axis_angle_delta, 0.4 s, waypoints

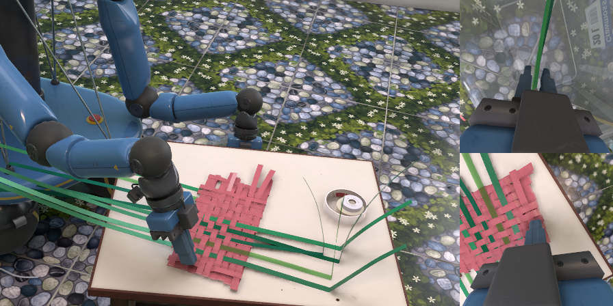R 779 -118 449, 39 13 -91, 34 -94 1, 0. L 476 362 204, 26 -26 -93, -69 -72 1, 20. Camera 1404 -740 1373, -53 60 -60, 69 72 10

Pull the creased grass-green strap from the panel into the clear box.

right position: -0.1 0.1 -1.0; rotation: 0.15 0.98 0.12 0.8
left position: 0.0 0.0 -0.1; rotation: -0.01 0.99 -0.10 0.2; gripper: 2.8
